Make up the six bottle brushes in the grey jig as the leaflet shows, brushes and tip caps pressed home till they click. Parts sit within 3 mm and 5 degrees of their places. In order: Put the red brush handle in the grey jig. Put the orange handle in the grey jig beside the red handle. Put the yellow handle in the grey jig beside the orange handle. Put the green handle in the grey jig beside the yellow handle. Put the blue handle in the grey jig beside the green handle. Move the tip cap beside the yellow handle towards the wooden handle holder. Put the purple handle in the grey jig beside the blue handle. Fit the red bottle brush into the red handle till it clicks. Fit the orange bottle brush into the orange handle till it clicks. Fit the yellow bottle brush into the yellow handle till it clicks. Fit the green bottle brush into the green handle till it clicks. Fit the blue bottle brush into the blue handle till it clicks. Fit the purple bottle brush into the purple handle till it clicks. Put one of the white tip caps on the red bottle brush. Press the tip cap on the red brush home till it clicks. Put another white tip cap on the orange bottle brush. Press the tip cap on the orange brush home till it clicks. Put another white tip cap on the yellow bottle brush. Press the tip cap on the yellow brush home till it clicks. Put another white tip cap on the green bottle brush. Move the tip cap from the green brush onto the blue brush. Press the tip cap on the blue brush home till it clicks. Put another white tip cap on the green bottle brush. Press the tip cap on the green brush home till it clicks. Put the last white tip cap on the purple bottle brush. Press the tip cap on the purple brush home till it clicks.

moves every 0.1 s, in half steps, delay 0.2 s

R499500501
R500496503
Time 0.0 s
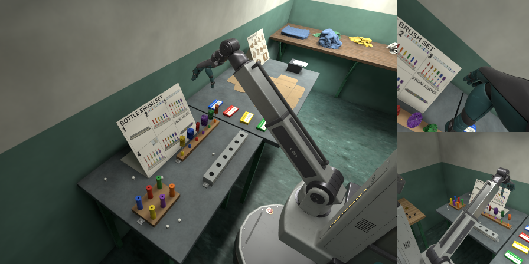C542 R514645503500600500418500557093t515490622i521603619m504605623r487605619l472601598e554610477

R500486503e500486500
R501474501e500474500
R500462500e500460500
R499452501e500452500
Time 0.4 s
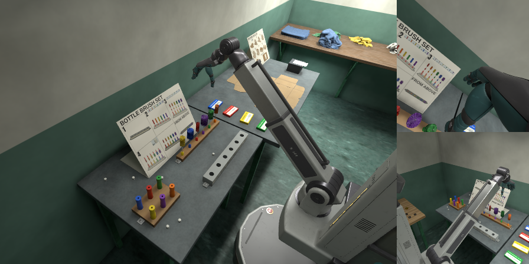C542 R514642503500600500418500557093t515490622i521603619m504605623r487605619l472601598e554607477

R499456501e499456501
R501458501e500458500
R500456503e500456500
R500462503e500460500
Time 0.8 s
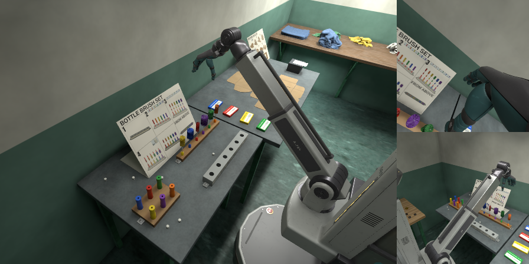C542 R514632503500600500418500557093t515490622i521603619m504605623r487605619l472601598e554597477

R499462501e500460500
R499458501e500458500
R501462501e500462500
R501462501e500460500
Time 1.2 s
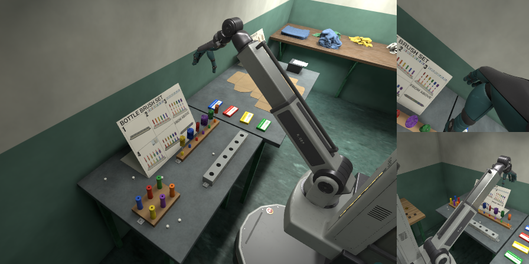C542 R514622503500600500418500557093t515490622i521603619m504605623r487605619l472601598e554588477

R499458501e500458500
R499462501e499460501
R500472503e500470500
R500486503
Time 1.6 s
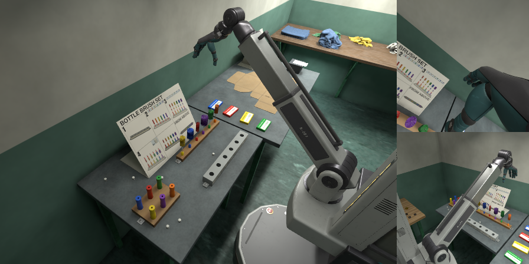C542 R514614503500600500418500557093t515490622i521603619m504605623r487605619l472601598e554579477

hold
hold
hold
hold
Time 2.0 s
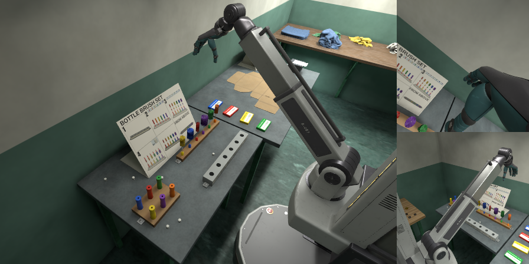C542 R514612503500600500418500557093t515490622i521603619m504605623r487605619l472601598e554577477

hold
Rm500498500
Ri498500500m500480500r500490503l500497501
Ri496500500m500457492r500466500l501481506
Ri495500499m502440473r502438482l505453501
Rm502453468r503441465l509438479
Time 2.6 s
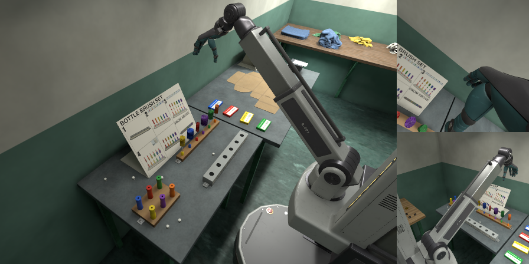C542 R514612503500600500418500557090t515490622i519603619m504586623r487594622l472597601e554577477

Rm502475476r504460459l509451470
Rm501492489r503485473l507475471
Rm501496493l502494488
Rr500499495l502499497
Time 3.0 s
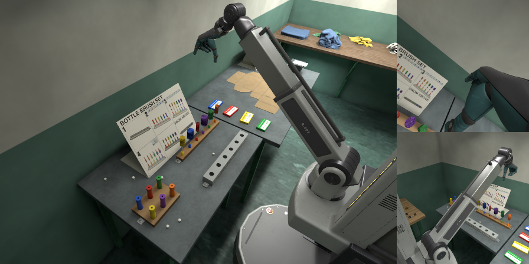C542 R514612503500600500418500557066t515490622i516603619m506539592r491533583l480534578e554577477

Rm500498496r500499497l501500498 B498503500
B494509500
Rl501500498 B489517500
Rl501500498 B484524500
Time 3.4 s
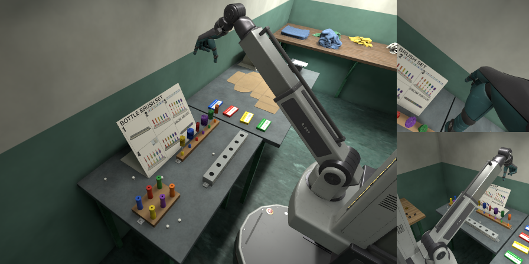C542 R514612501500600500418500557065t515490622i516603619m506536587r491532579l481533573e554577475

B480531500
B477537500
R499500499 B473542500
B471545500
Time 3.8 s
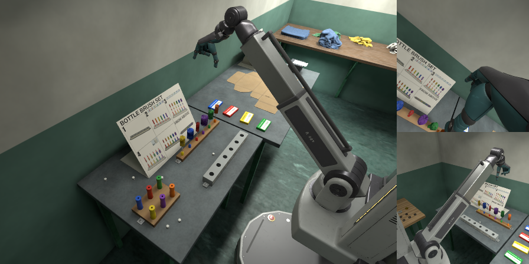C542 R513612485500600500418500557065t515490622i516603619m506536587r491531578l481532571e554577459

B471545500
B471546500
B471545500
B473541500
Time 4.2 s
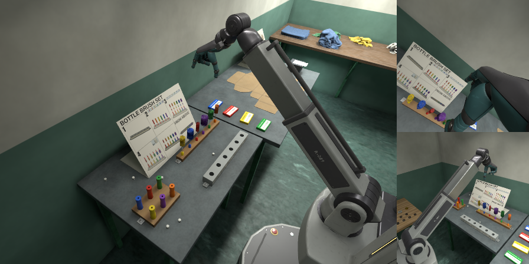C542 R512612461500600500418500557065t515490622i516603619m506536587r491531578l481532571e553577435

B476536500
B480532500
B484525500
B489518500
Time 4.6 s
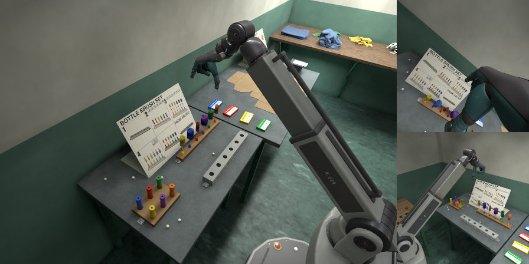C542 R512612441500600500418499557065t515490622i516603619m506536587r491531578l481532571e552577415

B494510500
hold
hold
hold
